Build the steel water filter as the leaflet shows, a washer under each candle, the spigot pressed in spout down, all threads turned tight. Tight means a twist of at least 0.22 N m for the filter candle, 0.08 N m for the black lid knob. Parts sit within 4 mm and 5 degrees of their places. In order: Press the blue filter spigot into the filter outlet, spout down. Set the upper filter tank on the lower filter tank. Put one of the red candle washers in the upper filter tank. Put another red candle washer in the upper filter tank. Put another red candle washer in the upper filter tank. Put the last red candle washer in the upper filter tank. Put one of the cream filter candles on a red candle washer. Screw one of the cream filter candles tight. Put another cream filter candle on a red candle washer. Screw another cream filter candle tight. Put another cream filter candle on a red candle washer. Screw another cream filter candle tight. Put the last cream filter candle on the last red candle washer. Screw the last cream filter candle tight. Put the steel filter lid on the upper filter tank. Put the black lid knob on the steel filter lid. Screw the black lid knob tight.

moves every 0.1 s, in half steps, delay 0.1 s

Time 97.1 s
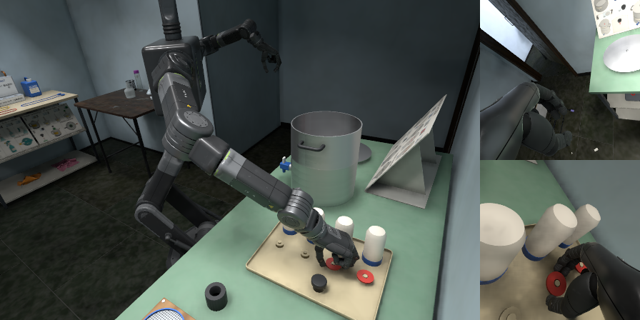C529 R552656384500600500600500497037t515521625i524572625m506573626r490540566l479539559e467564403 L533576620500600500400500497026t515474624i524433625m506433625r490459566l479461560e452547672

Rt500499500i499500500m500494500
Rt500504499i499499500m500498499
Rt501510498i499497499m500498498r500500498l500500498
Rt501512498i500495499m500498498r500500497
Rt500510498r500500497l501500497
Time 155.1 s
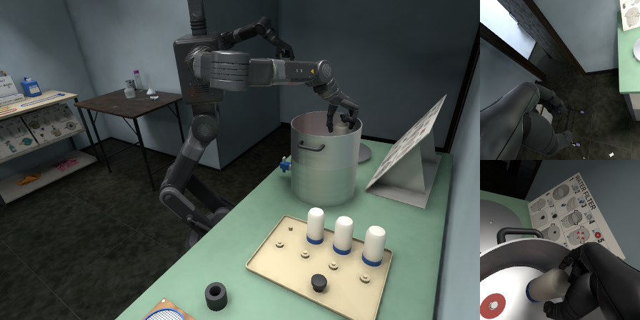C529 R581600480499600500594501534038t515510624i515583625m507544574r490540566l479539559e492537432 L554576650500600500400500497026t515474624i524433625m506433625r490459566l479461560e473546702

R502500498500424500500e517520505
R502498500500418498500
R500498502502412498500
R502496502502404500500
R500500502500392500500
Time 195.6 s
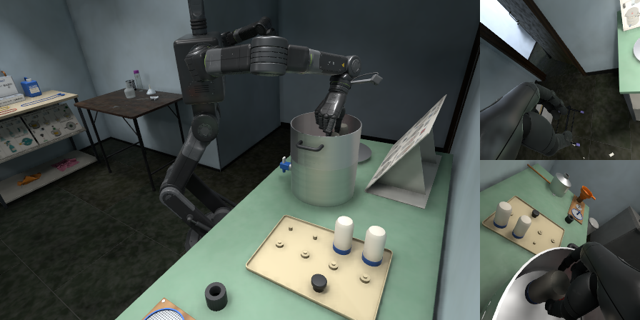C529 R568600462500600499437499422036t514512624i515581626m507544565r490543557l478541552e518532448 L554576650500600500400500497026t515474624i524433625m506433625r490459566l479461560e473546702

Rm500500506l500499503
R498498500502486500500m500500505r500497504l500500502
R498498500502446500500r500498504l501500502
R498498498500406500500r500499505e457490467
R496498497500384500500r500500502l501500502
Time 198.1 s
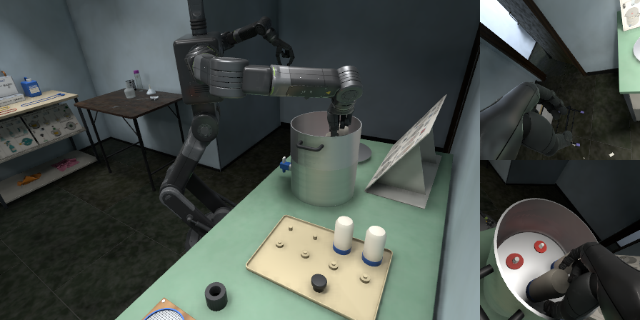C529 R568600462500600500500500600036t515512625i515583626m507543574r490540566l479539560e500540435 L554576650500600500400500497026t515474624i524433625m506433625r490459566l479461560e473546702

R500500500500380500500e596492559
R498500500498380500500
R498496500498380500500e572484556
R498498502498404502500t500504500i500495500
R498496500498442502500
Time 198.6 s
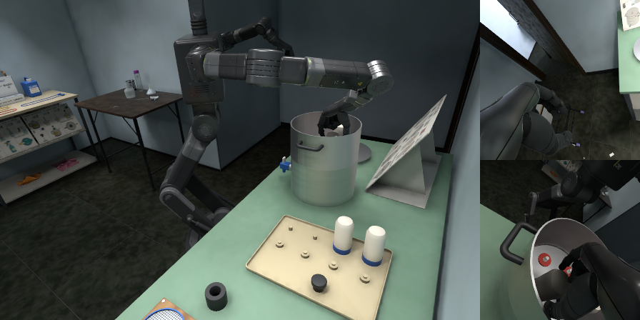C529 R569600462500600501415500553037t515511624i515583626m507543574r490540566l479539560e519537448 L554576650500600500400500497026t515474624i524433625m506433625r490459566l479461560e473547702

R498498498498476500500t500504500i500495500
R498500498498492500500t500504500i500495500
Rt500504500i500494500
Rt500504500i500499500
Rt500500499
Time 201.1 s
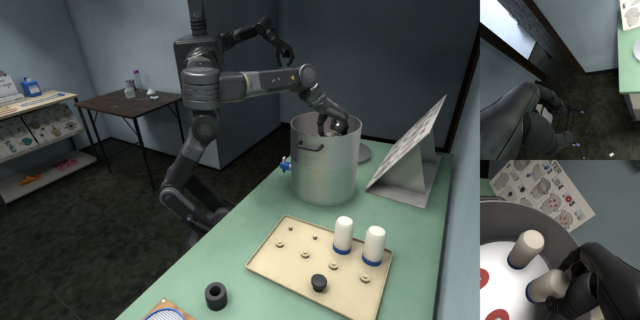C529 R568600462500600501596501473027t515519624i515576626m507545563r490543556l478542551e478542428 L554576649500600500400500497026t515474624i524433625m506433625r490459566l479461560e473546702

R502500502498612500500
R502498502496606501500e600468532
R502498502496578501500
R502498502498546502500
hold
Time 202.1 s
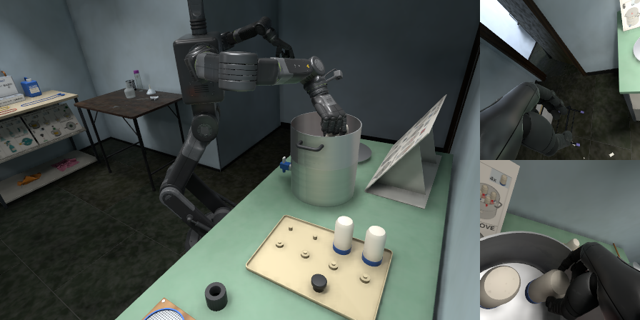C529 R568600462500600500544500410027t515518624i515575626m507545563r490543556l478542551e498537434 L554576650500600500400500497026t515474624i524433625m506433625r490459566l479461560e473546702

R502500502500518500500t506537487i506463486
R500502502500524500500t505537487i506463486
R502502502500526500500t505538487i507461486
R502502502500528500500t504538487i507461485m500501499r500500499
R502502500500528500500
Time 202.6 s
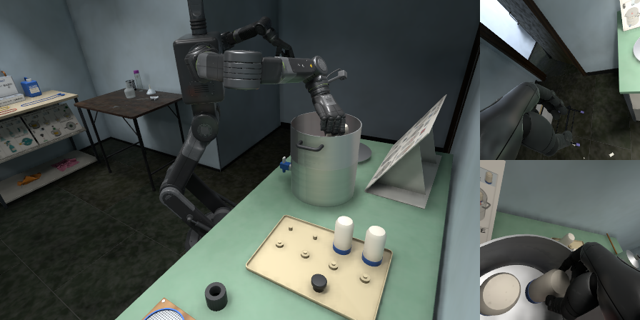C529 R568600462500600500529500404025t516520624i514575625m507544564r490543557l478542551e502537437 L554576650500600500400500497026t515474624i524433625m506433625r490459566l479461560e473546702

R502502502500526500500
R502502502500526502500
R500504500500526502500
R500502500500526500500
R500502502500528500500
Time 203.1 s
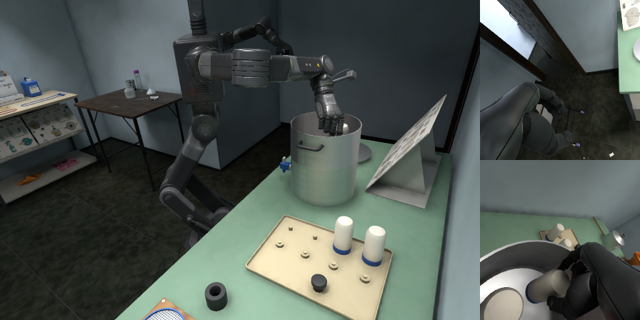C529 R568600462500600500507500400025t513520624i516575625m507545563r490543556l479542551e507537439 L554576650500600500400500497026t515474624i524433625m506433625r490459566l479461560e473546702

R500502502500528500500t508538487l500500499
R500502502500528500500
R500504502500526502500
R500502502500526502500t510538487
R500502502500526500500
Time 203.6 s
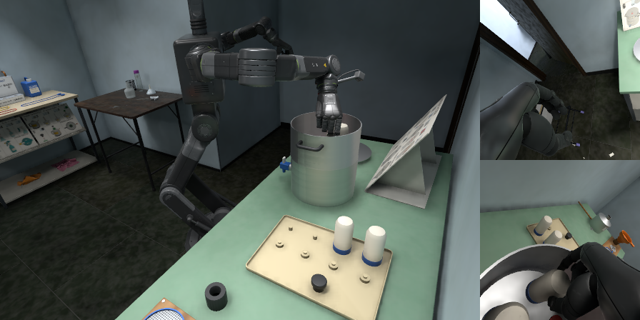C529 R568600462500600500485500401025t512520624i517575626m507545563r490543556l478542551e511537442 L554576650500600500400500497026t515474624i524433625m506433625r490459566l479461560e473546702

R500502502500522500500
R500502502500516500500t512537487
R500504502502512500500
R500498500500496500500t514538487
hold
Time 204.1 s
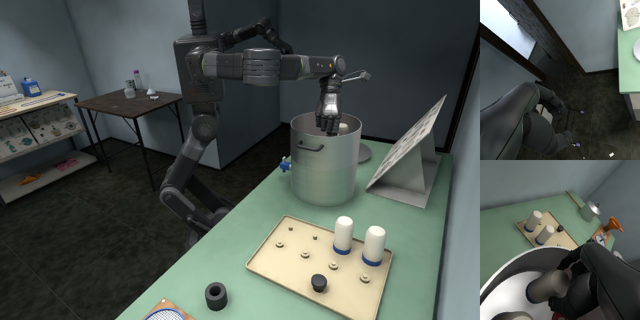C529 R568600462501600500472500404025t511520624i517575626m507545563r490543556l478542551e513538443 L554576650500600500400500497026t515474624i524433625m506433625r490459566l479461560e473546702

hold
hold
hold
Rt507520496i501479495
Rt501500500i500499500
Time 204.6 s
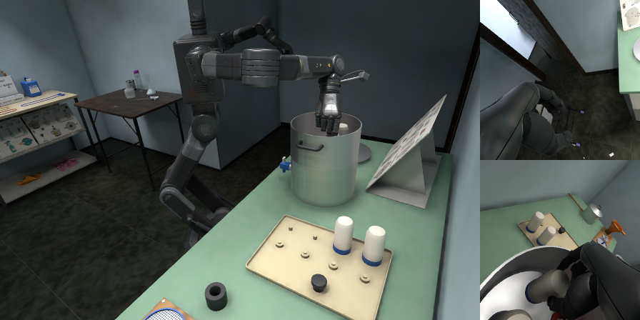C529 R568600462500600499476499403025t513520624i517575626m507545563r490543556l478542551e512538443 L554576650500600500400500497026t515474624i524433625m506433625r490459566l479461560e473546702

Rt500499500i500501500
Rt501499500i500501500
Rt501498500i500501500
Rt501498500i500501500
Rt501491500i499508500m500499504r500499504l500499503
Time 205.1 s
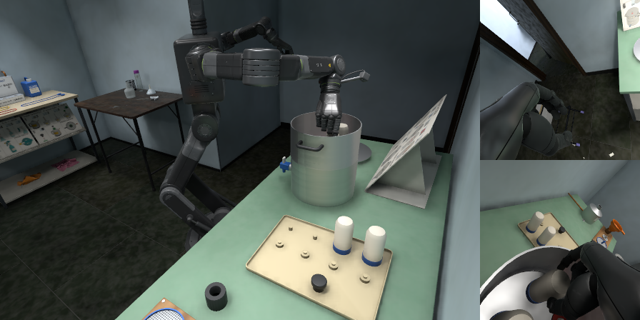C529 R569600462500600499476499403030t513517624i517578626m507545563r490543556l478542551e512538443 L554576650500600500400500497026t515474624i524433625m506433625r490459566l479461560e473546702

Rt501493500i498509500m500498507
Rt501496500i498505500m500498507r500497504l501498506
Rt501500500i499498499m500500506r500499505l500499503
Rt501501500m500500505r500499505
Rr500500504l500500502
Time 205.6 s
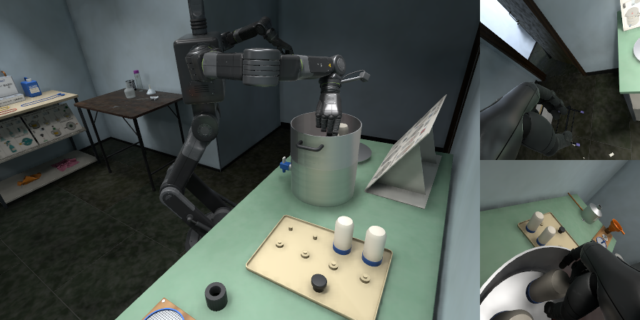C529 R569600462500600499475499403038t514510624i515584625m507543572r490540562l478540556e512538443 L554576650500600500400500497026t515474624i524433625m506433625r490459566l479461560e473546702

Ri500499500
Rr500500502
Rr500500501l501500502
hold
R498494500
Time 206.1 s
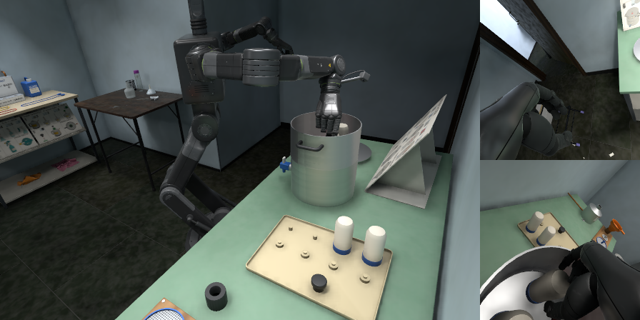C529 R569600462500600499475499403037t515511624i515582625m507543574r490540566l479540559e512538443 L554576650500600500400500497026t515474624i524433625m506433625r490459566l479461560e473546702

R498486500
R500470500500490500500
R500456500500472500500
R498446500500454500500
R498446500500440500500
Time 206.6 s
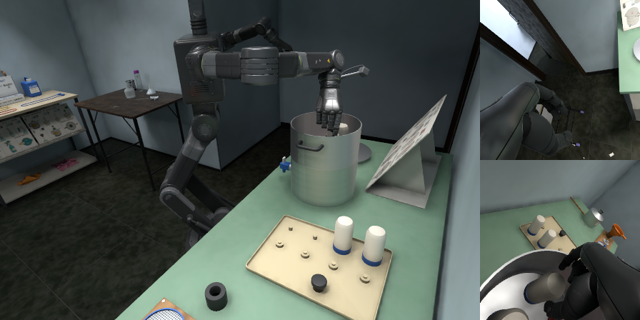C529 R569594462500600499488499401037t515511624i515582625m507543574r490540566l479540559e509535441 L554576650500600500400500497026t515474624i524433625m506433625r490459566l479461560e473546702

R498452498500442500500t501497500i500503500
R499460496500454500500
R497472479500462500500t500498500
R495486453500460500500
R491496424500452500500
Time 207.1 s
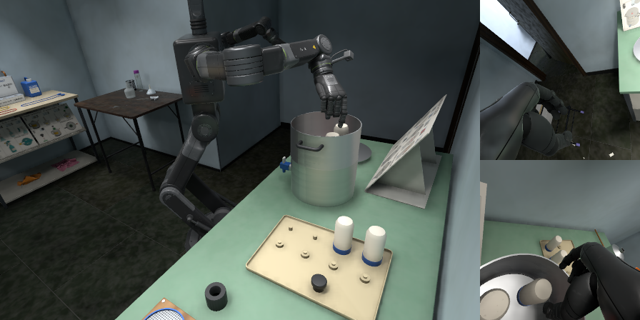C529 R568584460500600499530499405040t515509624i515585625m507543574r490540566l479540559e496535434 L554576650500600500400500497026t515474624i524433625m506433625r490459566l479461560e473546702

R489506399500442500500
R487518387500434500500
R488536383500432498500
R489558389500434498500
R491576399500440500500
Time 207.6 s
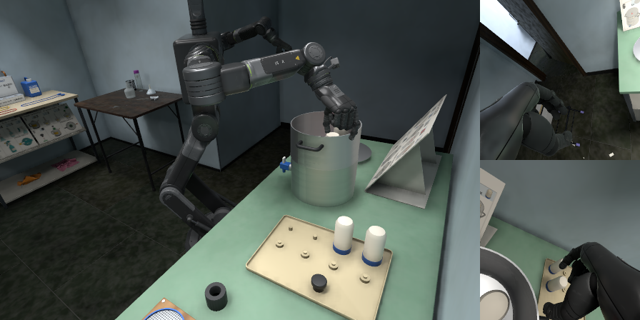C529 R566589434500600500574500433040t515509624i515585625m507543574r490540566l479540559e470544427 L554576650500600500400500497026t515474624i524433625m506433625r490459566l479461560e473546702

R492586410500446500500l500499500
R493592414500448498500e473512502
R492590418500450498500e493508503
R492584422500454498500
R495574428500458498500
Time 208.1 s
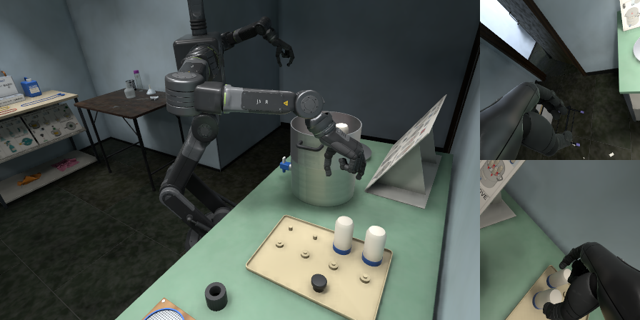C529 R563611412499600500596501473041t515509624i515585625m507543574r490540566l479539559e465546427 L554576650500600500400500497026t515474624i524433625m506433625r490459566l479461560e473547702

R495566439500464500500
R497550451498472500500
R500528472498484500500
hold
hold
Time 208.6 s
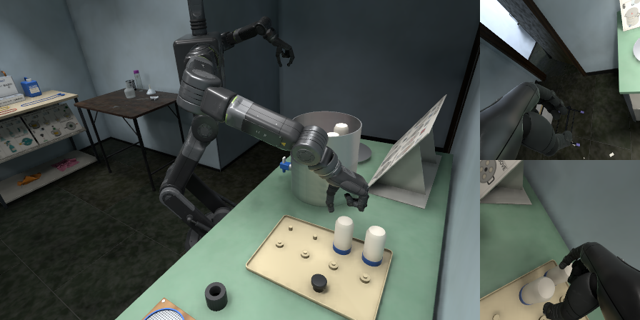C529 R562624400499600500600501496041t515509624i515585625m507543574r490540566l479539559e473546428 L554576649500600500400500497026t515474624i524433625m506433625r490459566l479461560e473547702

hold
R500496502
hold
R502498502
R503496505
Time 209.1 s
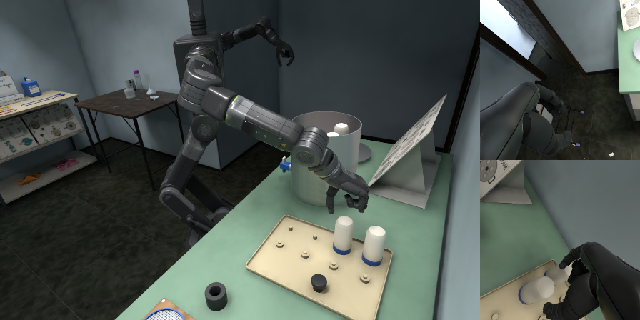C529 R562624400500600500600500496041t515509624i515585625m507543574r490540566l479539559e473546427 L554576650500600500400500497026t515474624i524433625m506433625r490459566l479461560e473547702

hold
hold
hold
R498520500500498498500
R496540499
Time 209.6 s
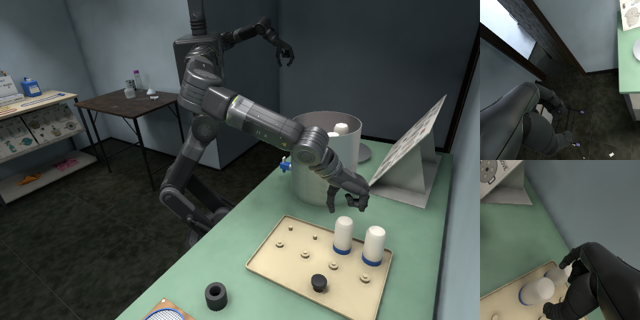C529 R563623400500600500600500497041t515509624i515585625m507543574r490540566l479539559e474546428 L554576650500600500400500497026t515474624i524433625m506433625r490459566l479461560e473547702

R498546500
R500538500
R500534500
R500530500t500502500i500497500
R500520502t500505500i500494500
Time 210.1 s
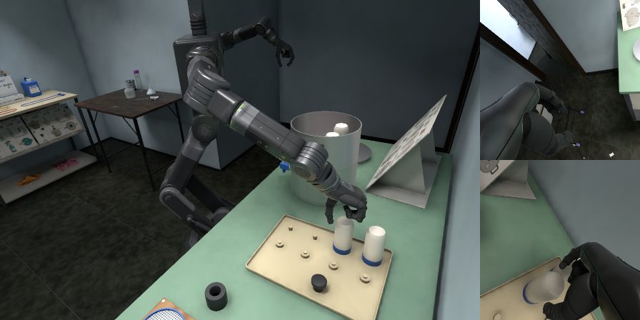C529 R562634400500600500600500497040t515509624i515585625m507543574r490540566l479539559e479547428 L554576649500600500400500497026t515474624i524433625m506433625r490459566l479461560e473547702

hold
Rt500504500i500495500
R500498502500498500500t500503500i500495500
Rt500503500i500495500
Rt500504500i500501500
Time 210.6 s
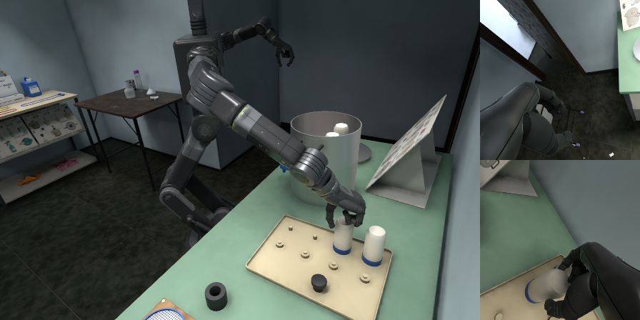C529 R562636400500600500600500498031t515514624i515577625m507543574r490540566l479539559e480548429 L554576650500600500400500497026t515474624i524433625m506433625r490459566l479461560e473547702

Rt500504500i500502500
Rt500504500
Rt500504500
Ri500495500
Rt501511498i501487498m500500498r500500498l500501498
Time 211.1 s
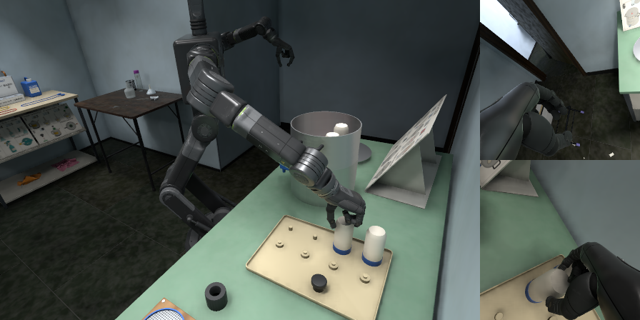C529 R562636400500600500600500498027t515519625i515579625m507543574r490540566l479539559e479548429 L554576649500600500400500497026t515474624i524433625m506433625r490459566l479461560e473547702

R504486503t502518496i502480496m500500497r500500497l501500497
R503462505500498500500t502520495i502481496m500500497r500500497l501501497
R508436513500494500500t501521495i502480496m500500497r500500497l501501497
R513418522500486500500m500500497r500500497
R519406535500478500500m500500497r500500497l500500498
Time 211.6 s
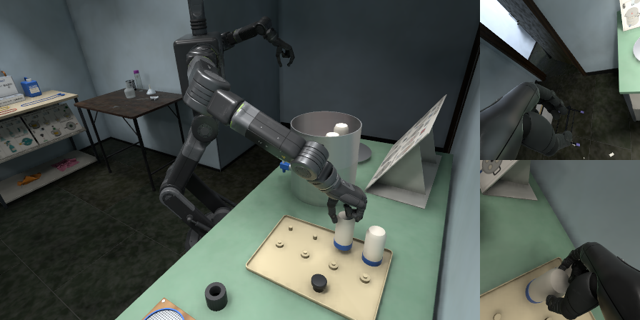C529 R563628401500600500600500501025t515520624i515576625m507543570r490540562l479540555e475546428 L554576649500600500400500497026t515474624i524433625m506433625r490459566l479461560e473547702

R525396546500472500500i502479496m500500497r500500497l500500498
R530390555500466500500
R532388557500464500500m500500497r500501497l500501498
R529388561500464500500
R526386565500464500500
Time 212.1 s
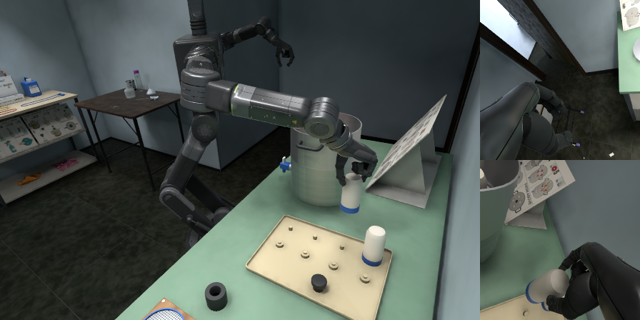C529 R569603413500600500596500527025t515520624i514576625m507543565r490540558l479541552e475544428 L554576649500600500400500497026t515474624i524433625m506433625r490459566l479461560e473547702

R520388566500462500500m500501498r500501499l500501499
R516390569500462500500
R513394575500462500500
R510398580500460502500m500501499r499502499
R507412588502458502500
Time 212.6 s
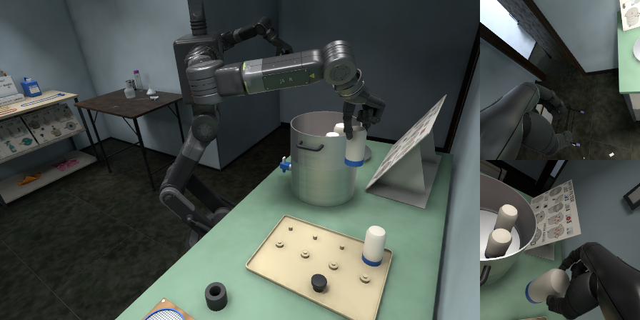C529 R574576430501600500583499556025t515520624i514576625m507544563r490542556l478542551e482539429 L554576649500600500400500497026t515474624i524433625m506433625r490459566l479461560e473547702

R502434595502458500500e531472511
R499460589500460500500e527482508
R494476576500466500500e519488507
R491490573502468502500e515494506
R487494583502466500500e513492506
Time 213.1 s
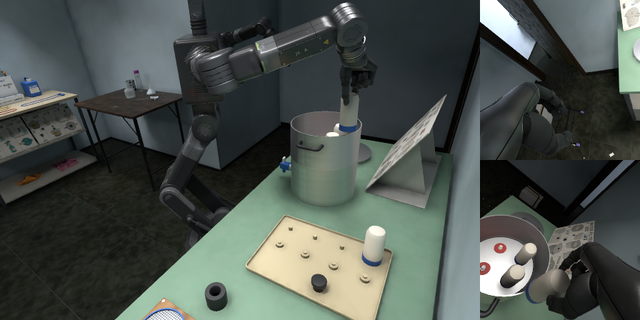C529 R574564451501600500559500581026t515520624i514576625m507545562r490543556l478542551e488535431 L554576650500600500400500497026t515474624i524433625m506433625r490459566l479461560e473547702

R481496598500460500500
R474496613500456500500
R469496621500454500500
R468498618500456500500
R470496605502462500500
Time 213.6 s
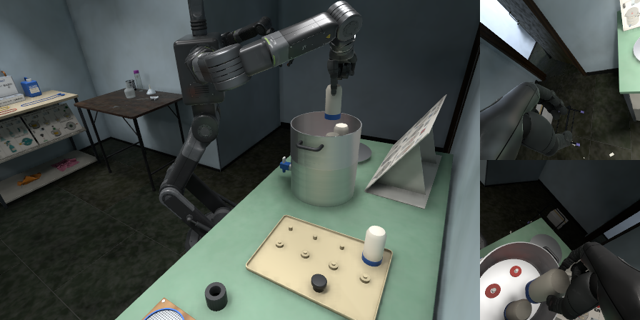C529 R568563477501600499527500596026t515520624i514576625m507545562r490543556l478542551e494534433 L554576650500600500400500497026t515474624i524433625m506433625r490459566l479461560e474547702

R473498581502470502500
R482498552502482502500
R490498523500492500500
hold
hold
